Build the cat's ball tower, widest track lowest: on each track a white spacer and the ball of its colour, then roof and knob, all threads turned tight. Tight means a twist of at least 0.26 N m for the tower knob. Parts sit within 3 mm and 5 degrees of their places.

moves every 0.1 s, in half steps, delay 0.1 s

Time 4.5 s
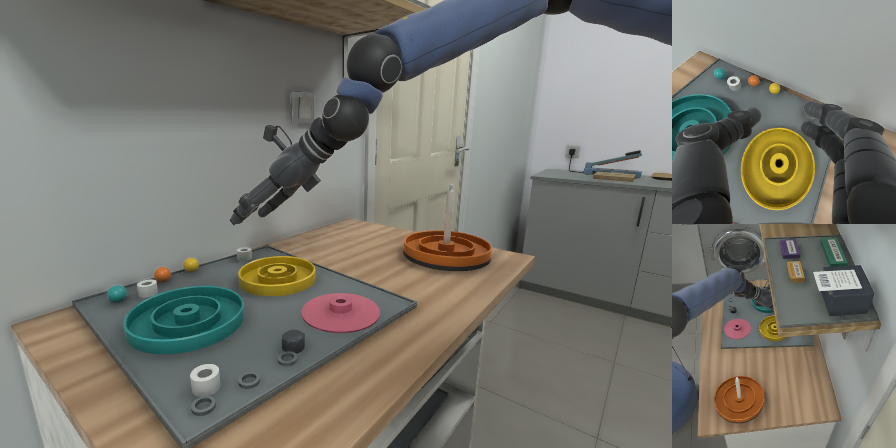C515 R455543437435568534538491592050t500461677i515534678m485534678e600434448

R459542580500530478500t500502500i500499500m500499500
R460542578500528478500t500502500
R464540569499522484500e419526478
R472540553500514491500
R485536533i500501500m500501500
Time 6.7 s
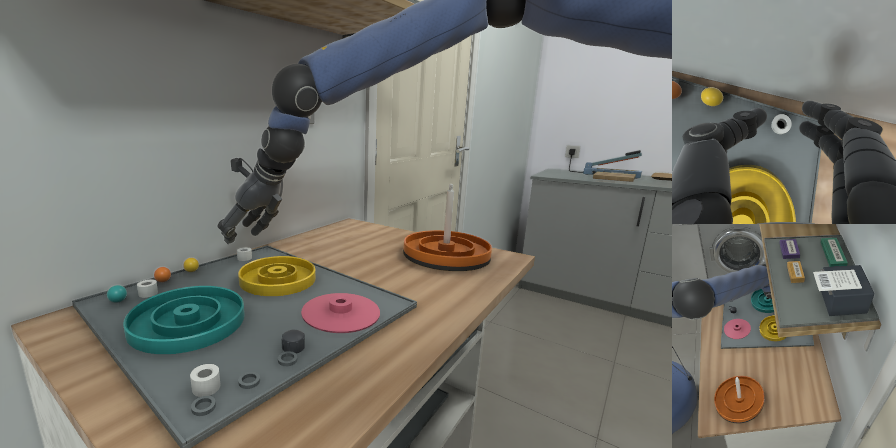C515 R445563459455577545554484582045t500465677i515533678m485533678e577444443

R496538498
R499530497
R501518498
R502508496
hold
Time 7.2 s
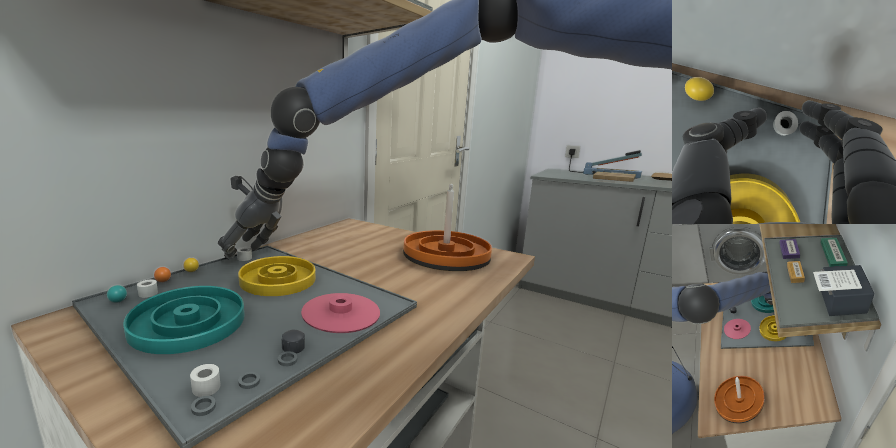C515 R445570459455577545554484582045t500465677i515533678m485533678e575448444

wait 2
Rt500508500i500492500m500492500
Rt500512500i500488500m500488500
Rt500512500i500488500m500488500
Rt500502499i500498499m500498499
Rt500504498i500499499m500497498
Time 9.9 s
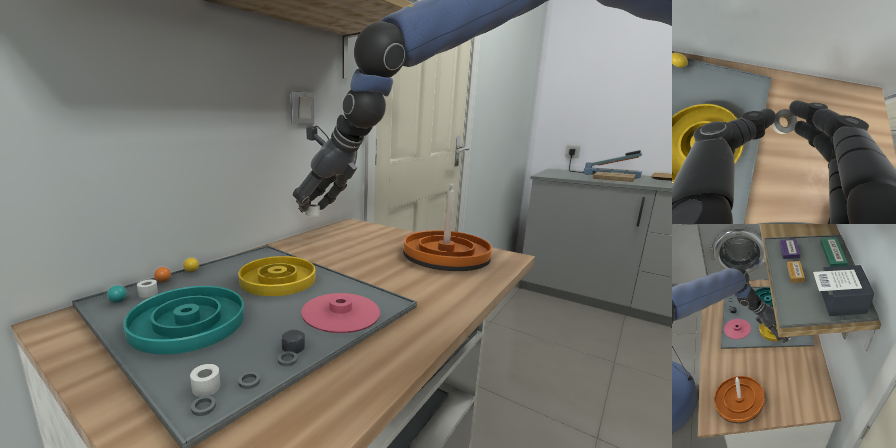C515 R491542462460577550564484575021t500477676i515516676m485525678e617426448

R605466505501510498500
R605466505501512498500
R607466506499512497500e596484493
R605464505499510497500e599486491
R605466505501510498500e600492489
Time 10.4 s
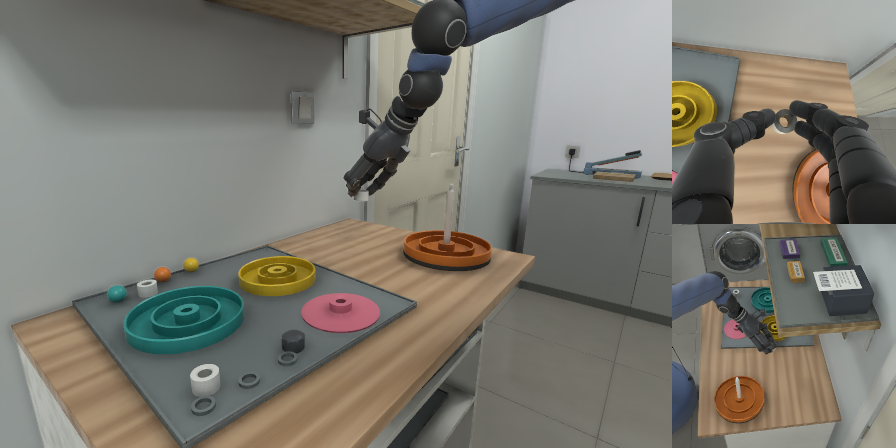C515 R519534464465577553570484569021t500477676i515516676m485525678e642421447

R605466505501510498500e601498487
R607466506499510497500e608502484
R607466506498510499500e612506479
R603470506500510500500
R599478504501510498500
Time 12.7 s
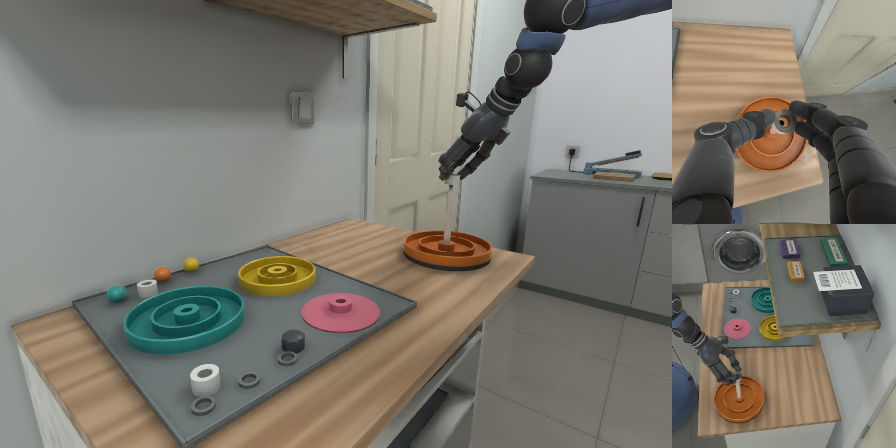C515 R566528468472577557578484560020t500477676i515515676m485525678e690430439

R499524497
R499532497e502538517
R500542496e503556524
R502552496
R501560498
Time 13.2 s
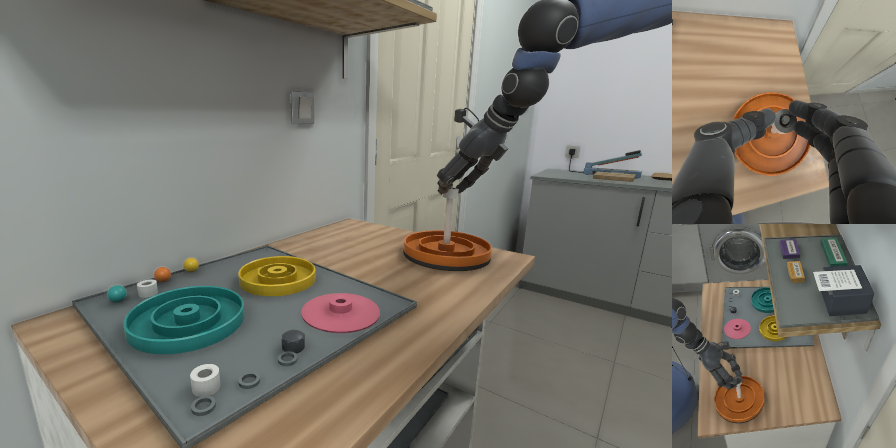C515 R566540468472577557578484560020t500477676i515515676m485524678e689438444

R501568498
R499572497
R500570496
R500562496
R500554496e507562517
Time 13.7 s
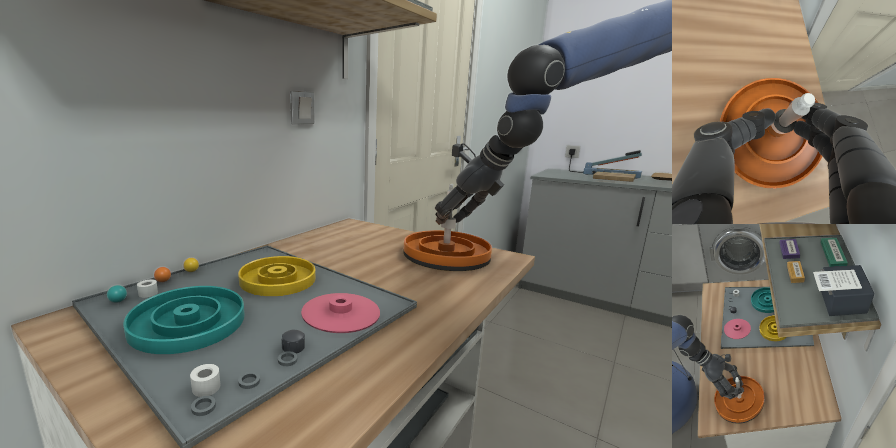C515 R566558468472577557578484560020t500477676i515515676m485524678e685448449

R502540496e509562514
R501526498e512548508
R499510497e514530503
Re512516499
hold
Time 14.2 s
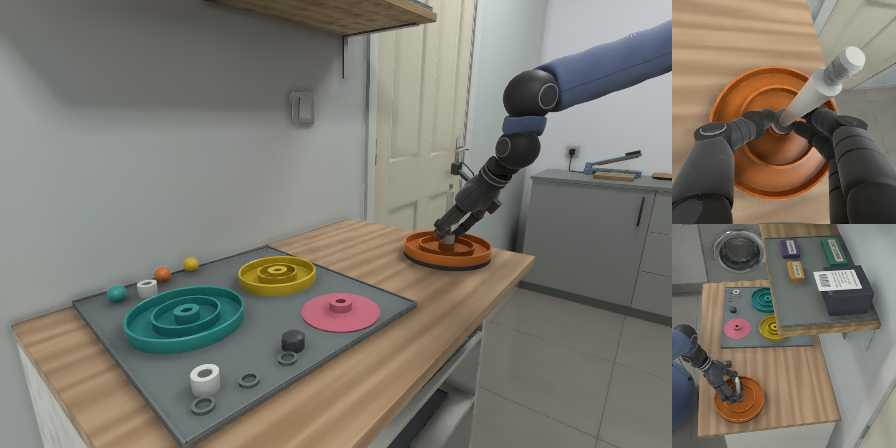C515 R566563468472577557578484560020t500477676i515515676m485524678e686456452

hold
R499500497t500504499m500494498
Rt500499500m500499500
Rt500499500i500502500m500501500
R499496497t500498500i500503500m500503500
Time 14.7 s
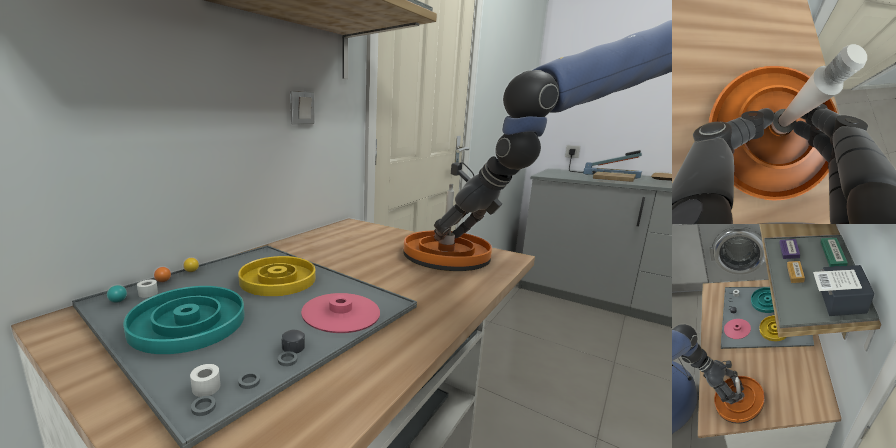C515 R566563468472577557578484560023t500475677i515516676m485525678e686456452

R499492497t500497500i500505500m500504500
R500486496t500492500i500511501m500508500
R505476487i500512502m500505500
R509464473i500510502
R514458447i500506501
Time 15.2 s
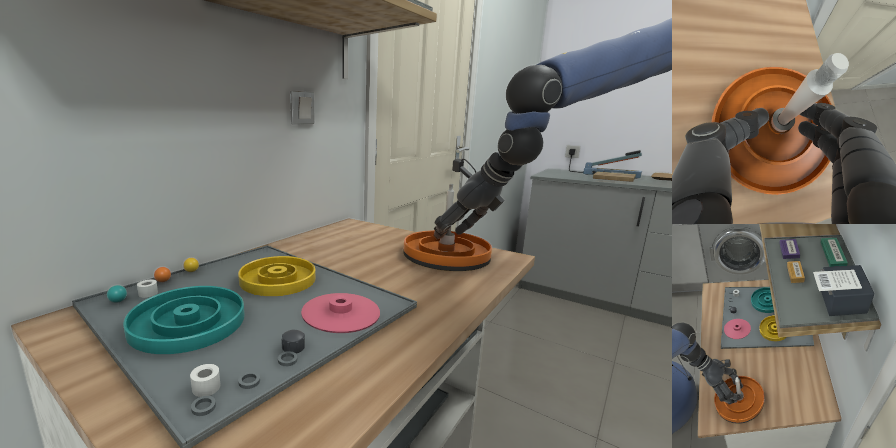C515 R568558465471577557578484560041t500467677i515530678m485532678e687455450

R515460427
R507474443
R495488470i500501500
R491496486
R492496489
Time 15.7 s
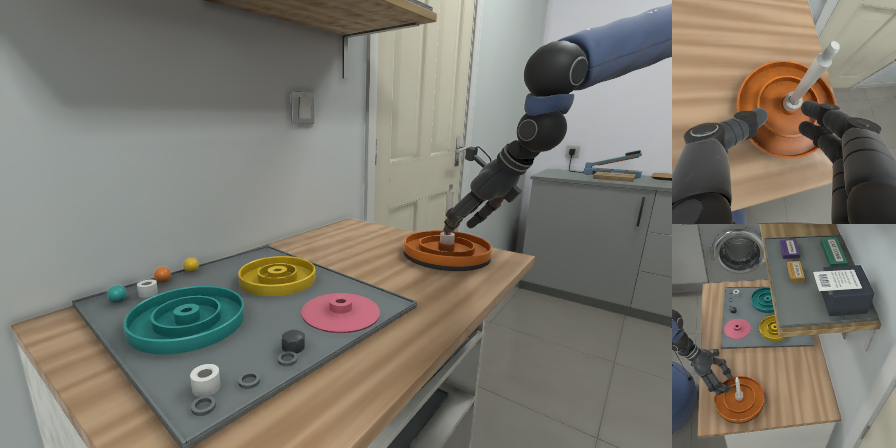C515 R568554455471577557578484560043t500466677i515532678m485532678e683449450

R493496487
R491496486
R491496486
R490494488
R490494488
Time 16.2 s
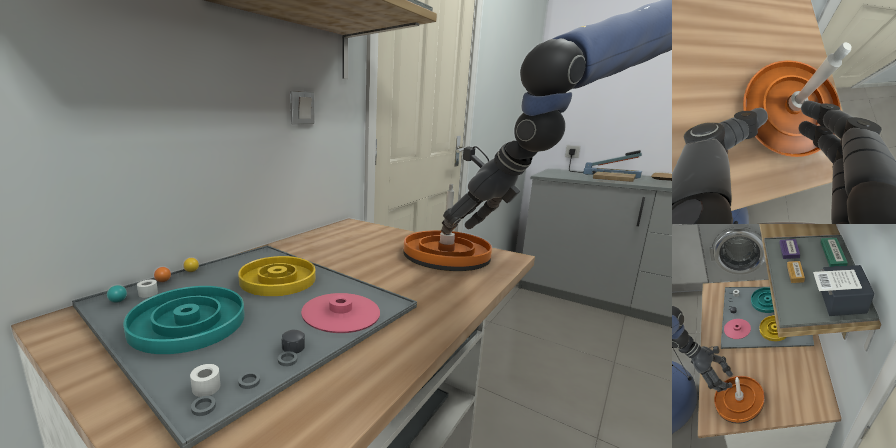C515 R567554453472577557578484560043t500466677i515532678m485532678e678447451

R492496489e494508503
R493496487e494508503
R493496487
R490496488
R486498484500498500500e480486499
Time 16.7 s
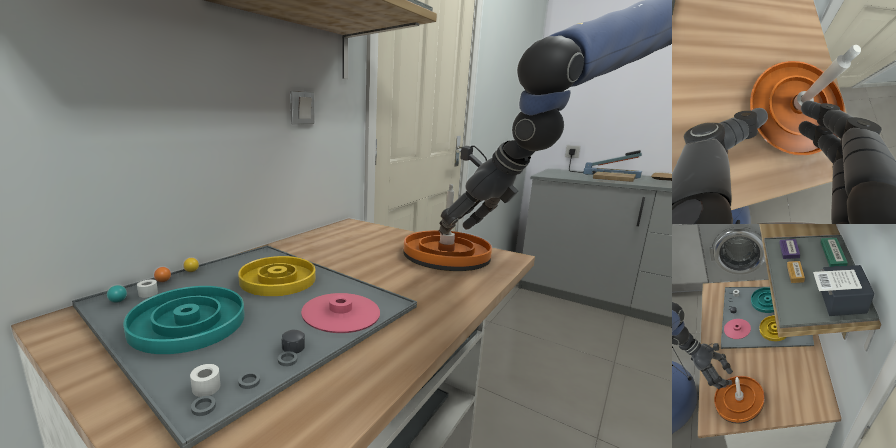C515 R565553451471577557578484561043t500466677i515532678m485532678e674445452

R476502476498496499500e457436487
R473502475498496499500e438388468
R482496482e436364449
R502488496500502500500e447362432
R496484495500504500500e435380435
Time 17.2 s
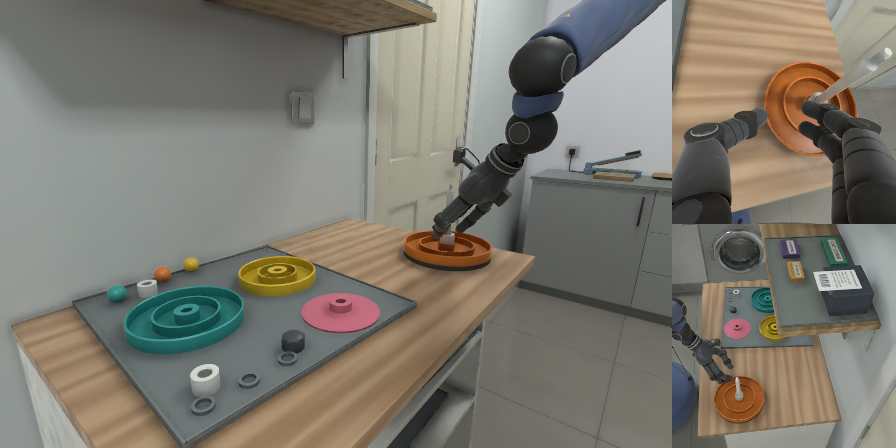C515 R561554447471577557577484562043t500466677i515532678m485532678e656416442

R468488474e401412448
R442492456e373436459
R426494443501498498500e378478484
R414494435e396526518
R411496433498498499500e411558537
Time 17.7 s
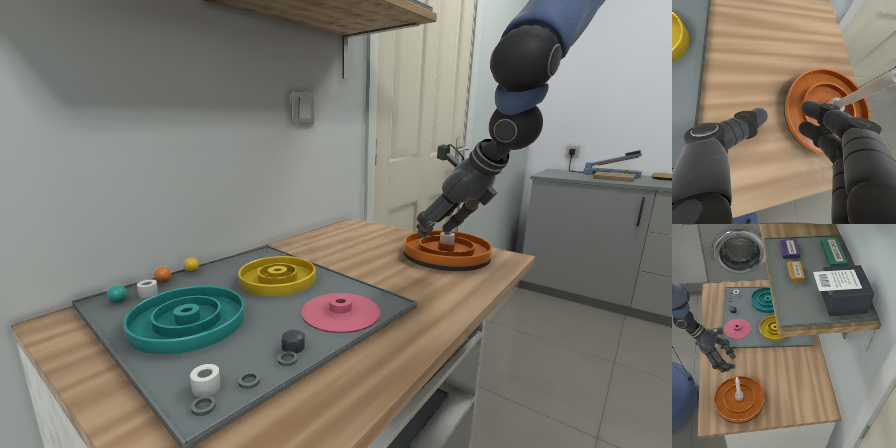C515 R546552436472577557577483561043t500466677i515532678m485532678e625403434

R409496437e407556528
R406496438500498500500e394528501
R403494439e387504475
R399492448502498501500e397498469
R397496460499498502500e414506471
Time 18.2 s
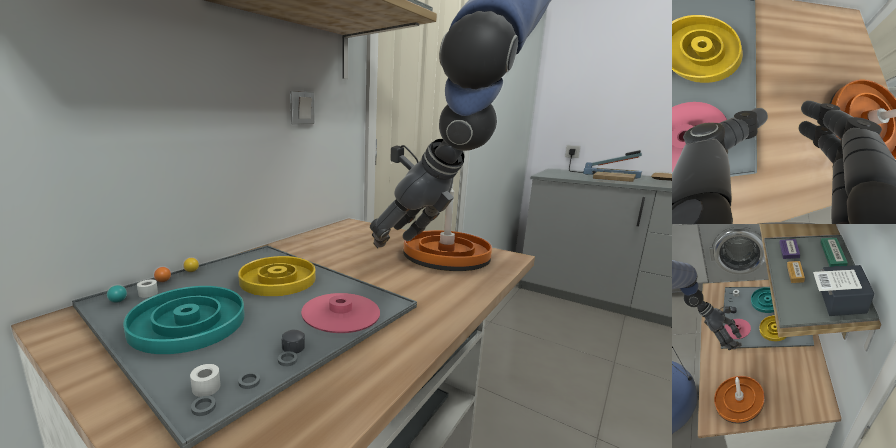C515 R522551422471578556576483562043t500466677i515532678m485532678e595408431

R394498479499496502500e430514479
R392500491e439520487
R389500497e443526493
R389500501500498500500e444526491
R389498506500496500500e448526491
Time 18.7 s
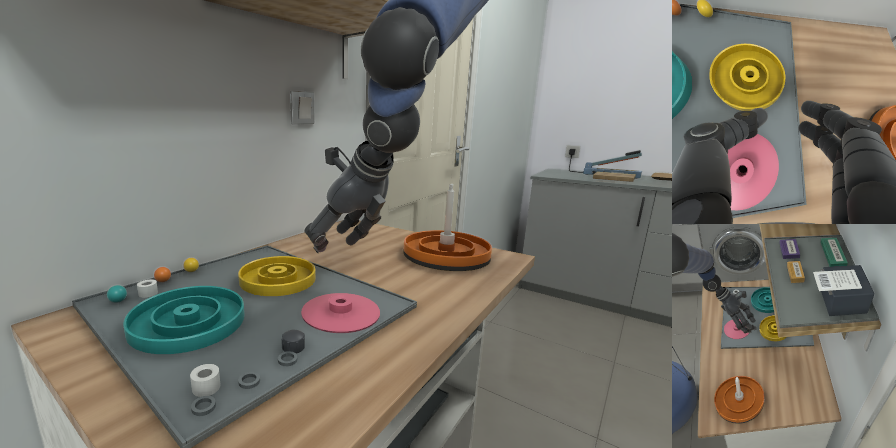C515 R493552419471578555576484563043t500466677i515532678m485532678e577412425

R391500506e450530492
R391500506e448532491
R391500506499498502500e447532486
R391500506
R390498508501496503500
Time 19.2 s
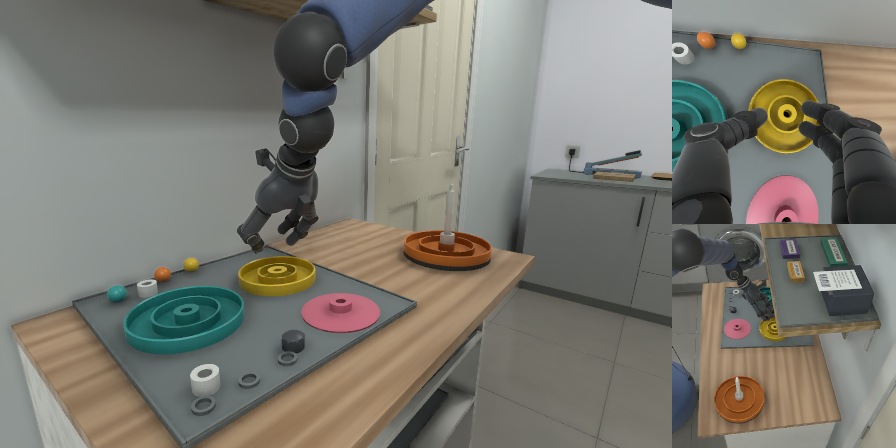C515 R461553422470579554575484565043t500466677i515532678m485532678e562419420

R390498508
R391498506
R389500506500498500500
R389500506500496500500e438538468
R391500506e438538463
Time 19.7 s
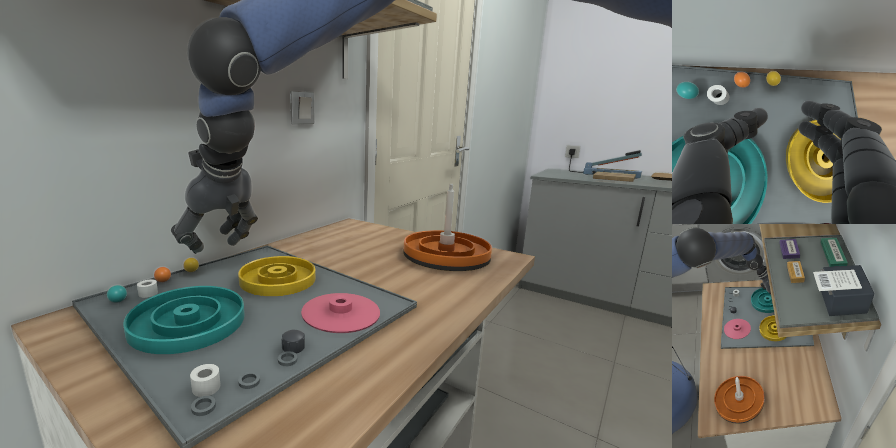C515 R432553424470579553573484566043t500466677i515532678m485532678e546428413

R393502507e440556473
R404506507e448576491
R420514506501498503500e454570492
R450520506e469554495
R476520503e482544504
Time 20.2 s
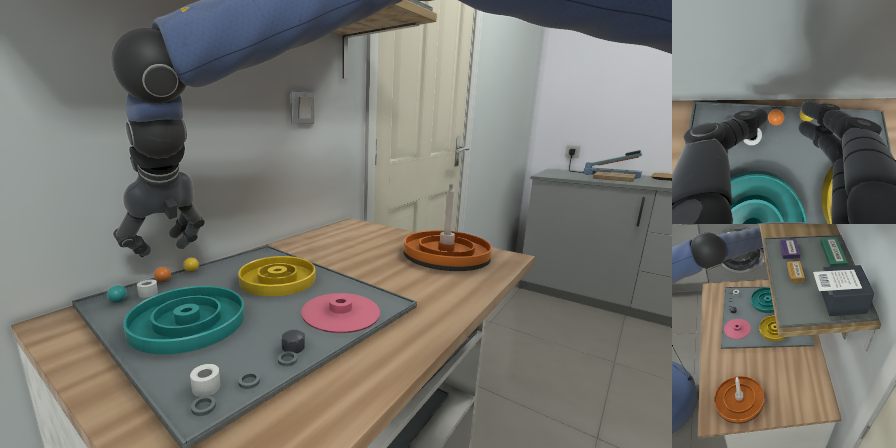C515 R412557425469579552573484567043t500466677i515532678m485532678e533442407

R496514500e493534510
R500504500
hold
hold
hold
hold
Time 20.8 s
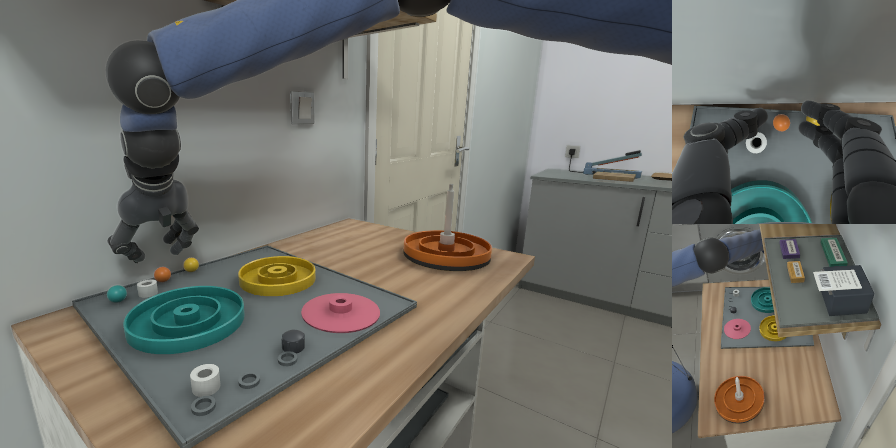C515 R411559425468579553572484567043t500466677i515532678m485532678e533445409

R503498499
hold
R503498499
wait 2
R500516500
R500534500
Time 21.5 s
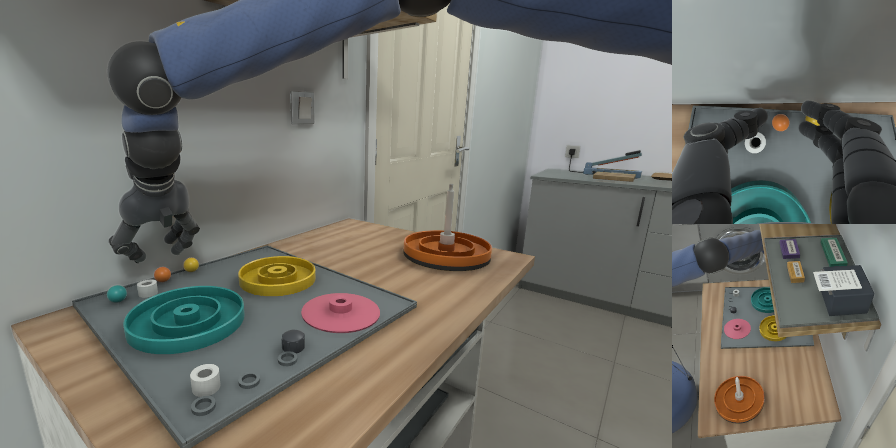C515 R411559426468579553572484567043t500466677i515532678m485532678e533446409

R500542500
R500536500
R501528498
R500518496
hold
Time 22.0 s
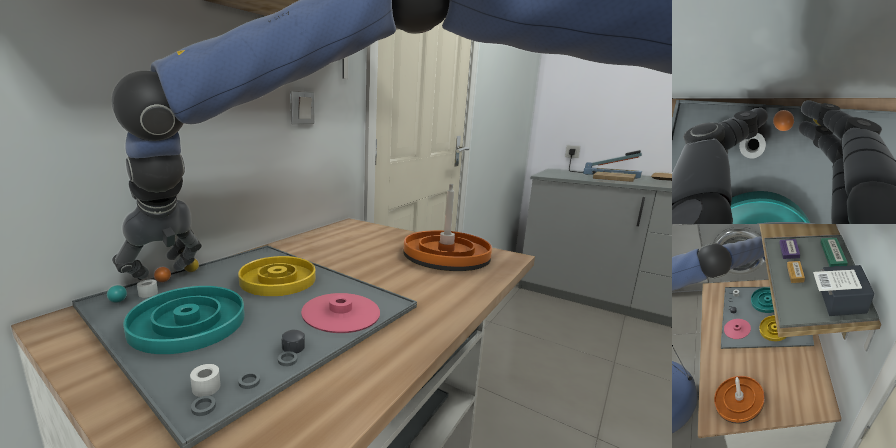C515 R411569426468579553572484567043t500466677i515532678m485532678e531452410

R501500498
hold
hold
R501498498t500504500i500496500m500496500
Rt500512500i500488500m500488500
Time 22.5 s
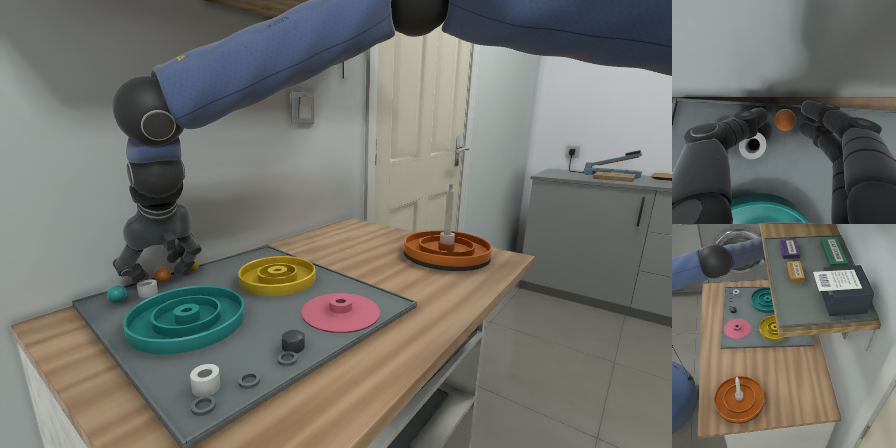C515 R411569426468579553572484567043t500467677i515532678m485532678e531452410

Rt500512500i500488500m500488500
Rt500501500i500499500m500499500
Rt500504499i500498499m500497499
Rt500507497i500496498m500494497
Rt500511497i500492498m500491498
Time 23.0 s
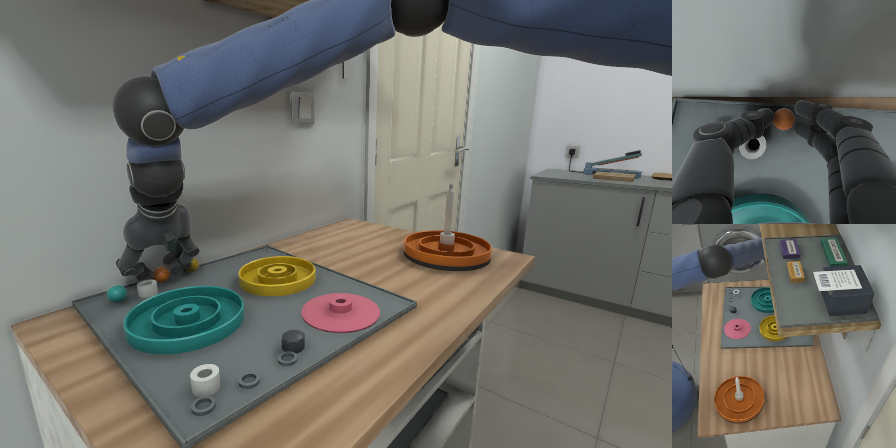C515 R411569426468579553572484567024t500477676i515523678m485523678e531452410

hold
Rm500491498
Ri500497500m500488497
hold
R501496498t500507498m500488496
R503484499i500498500m500488496
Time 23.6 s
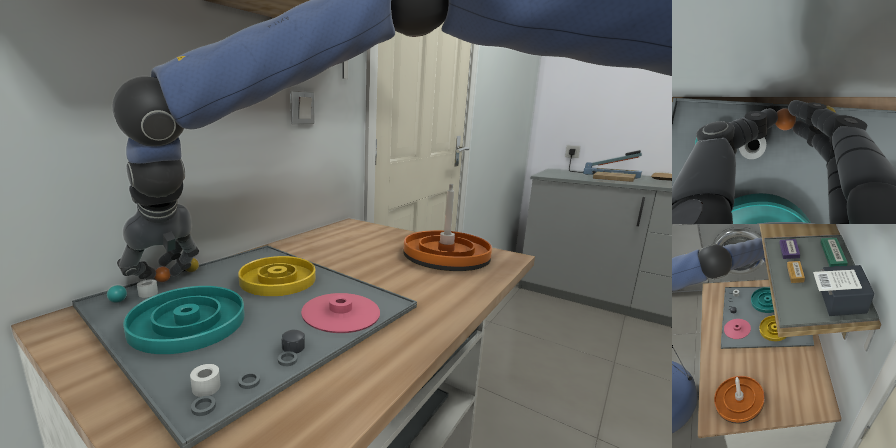C515 R411569426468579553572484567016t500480676i515514676m485523679e531452410

R506468497
R516448495
R531438489500502500500
R558446476500504500500
R582464464500506500500
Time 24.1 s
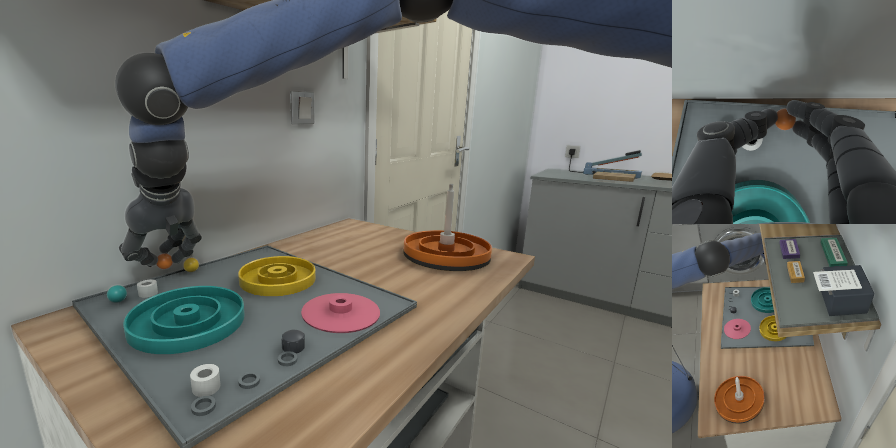C515 R418558424469579553573484566015t500480676i515513676m485523679e536443412

R596482453501510498500
R600492450499514497500e521470507
R599500448499514497500e514456487
R600498450499514497500e511442474
R604498455499516497500e512448477
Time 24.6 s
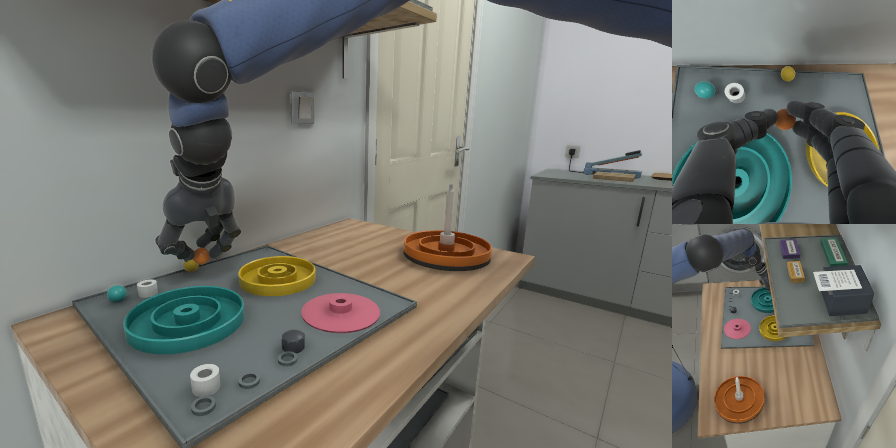C515 R441556413473578556579485560015t500480676i515513676m485523679e543430411

R607496463499516497500e513440471
R609500476499516497500e518448478
R611498486499516497500t500508498m500487496e527464496
R612498497499516497500e531460496
R611496508499516497500e533448488
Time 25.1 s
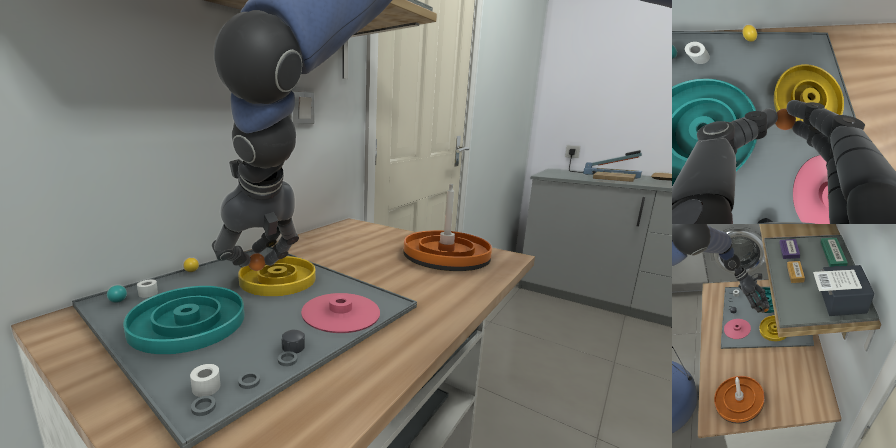C515 R469556407480579559586485549015t500480676i515513676m485523679e550416408

R610494519501516498500e540456501
R608494527501514498500e549476523
R604494538499514497500e556484536
R602494546499516497500
R602494546499516497500
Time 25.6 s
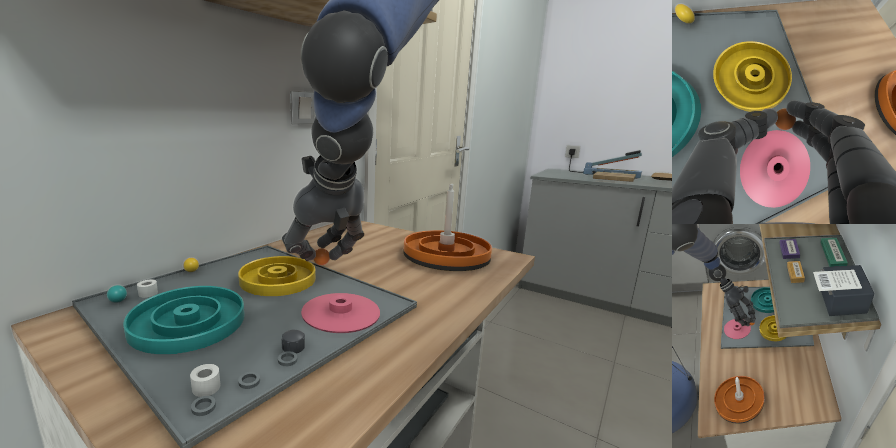C515 R497554414488579560591485539015t500480677i515513676m485523679e564408412

R600494545501516498500
R599492544501516498500e567490537
R598492546501514498500e570488534
R598492546501514498500e574490536
R600494547501514498500e577496538
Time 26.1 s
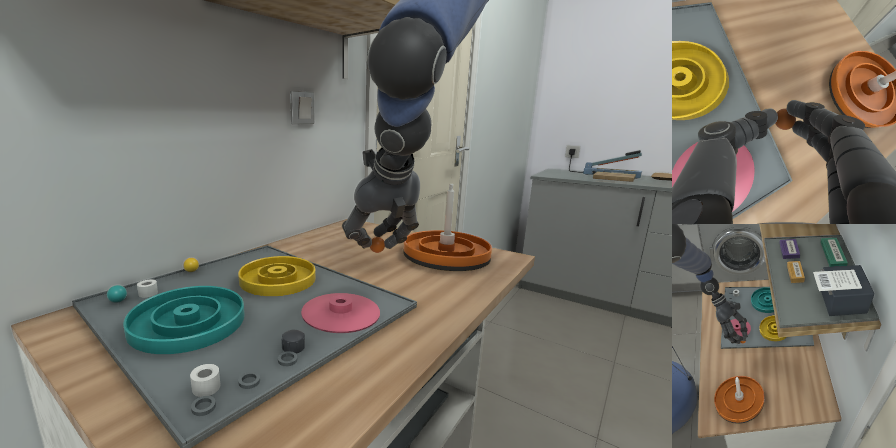C515 R524553427496579561595485527015t500480677i515513676m485523679e582405422

R600494547501516498500e581498540
R598492546501516498500e583498536
R599492544501512498500e591498534
R597494543501510498500e595502534
R587502541e590512535
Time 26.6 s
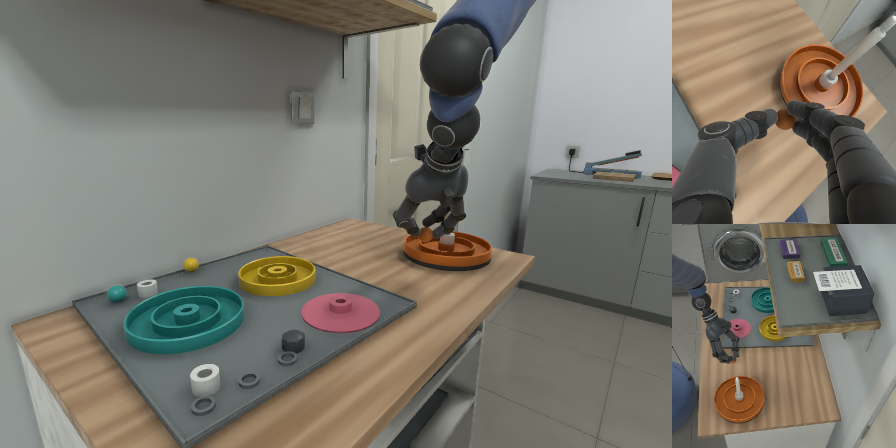C515 R550552440503579561598484515015t500480677i515513676m485523679e606404431

R575516534e574522536
R553534523501502498500e541534535
R534544513e510540532
R513546505e487542529
R504540500e481536524
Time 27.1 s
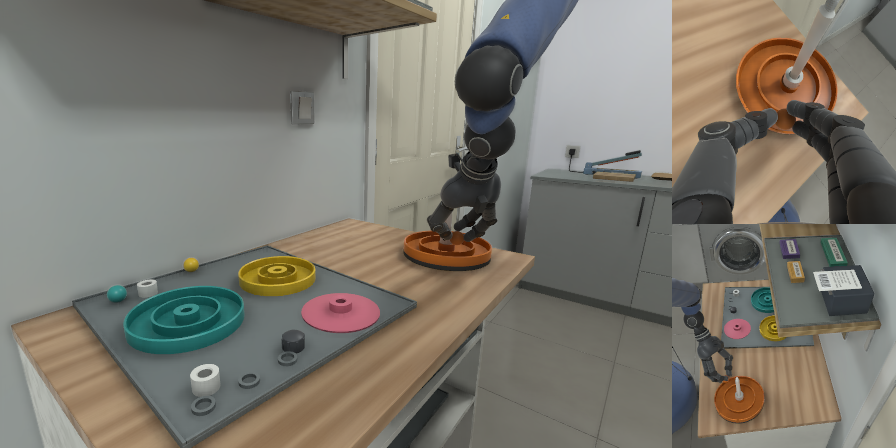C515 R565560447505579561598484513015t500480677i515513676m485523679e614411439

R502530496e485528517
R500520496
R500508496
hold
hold
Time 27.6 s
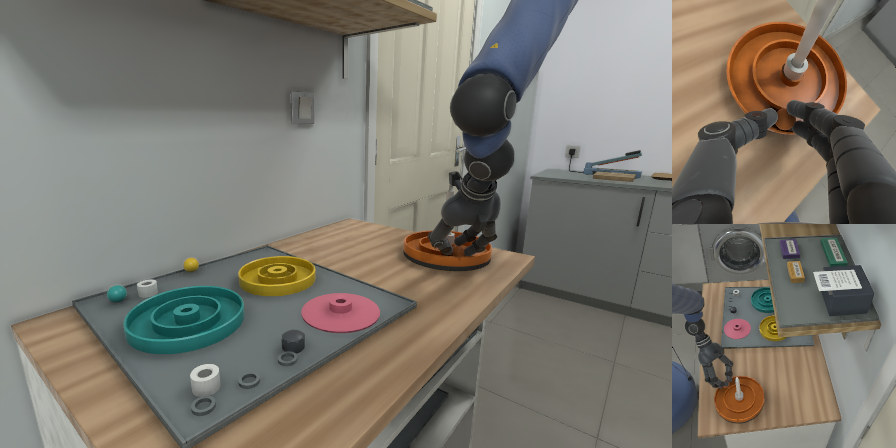C515 R566566447505579561598484513015t500480677i515513676m485523679e610415440

hold
R499500497t500504499m500494499
Rt500499500m500499500
Rt500499500i500502500m500501500
R499498497t500497500i500503500m500503500
R499494497t500497500i500505500m500504500
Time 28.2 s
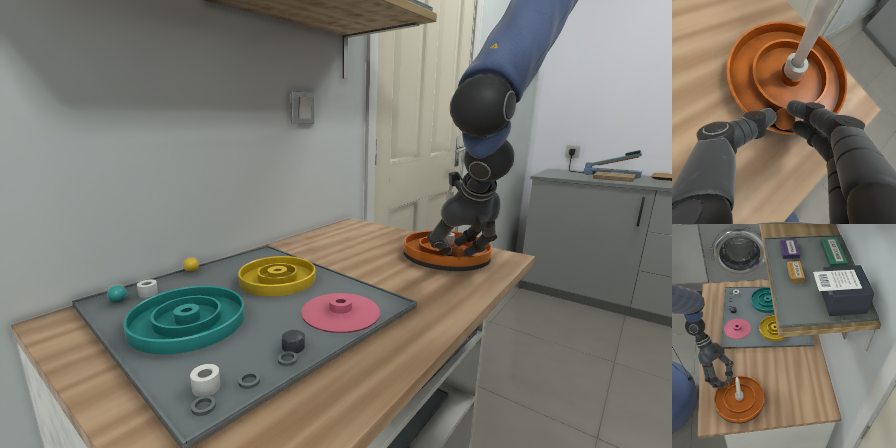C515 R565566447505579561598484513020t500477677i515515676m485524679e610415440

R500488496t500492500i500511501m500508500
R500472496t500485499i500519501m500518499
R496456495t500479499i500526501m500522499
R475444487t500476499i500528501m500524499
R452446475500498500500t500475500i500529501m500524500e486462470
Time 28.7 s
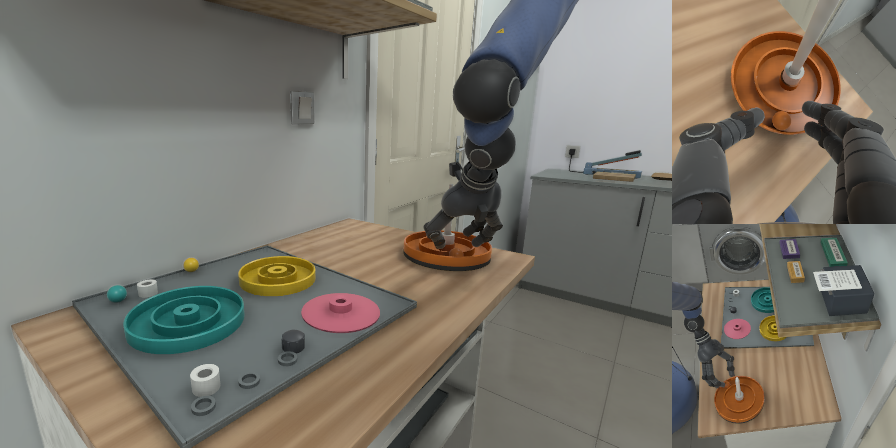C515 R564559446505579561598484513068t500454676i515542678m485547678e613409437

R424464463500490500500t500475500i500527500m500524500e457472471
R409484455499484502500m500514500e441490479
R400494453497478501500e444502487
R402496454497474501500i500503500e455506490
R405498453496470503500e463510494
